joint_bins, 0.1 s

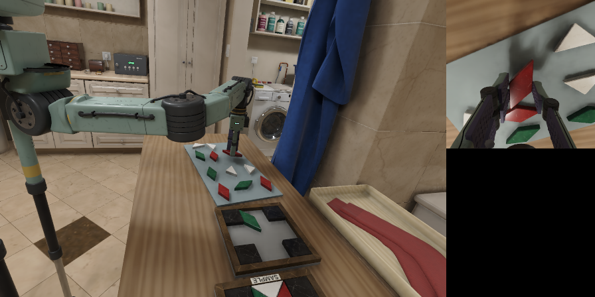R joints 32 95 -85 85 94 -95 71, 790 108 56, 0 0 -100, -30 -95 0, 33. Torso joints 617. Base. Camera 468 -664 422, 31 86 -40, 95 -30 10

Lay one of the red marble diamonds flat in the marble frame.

136 131 128 130 131 128 119 54 128 128 128 128
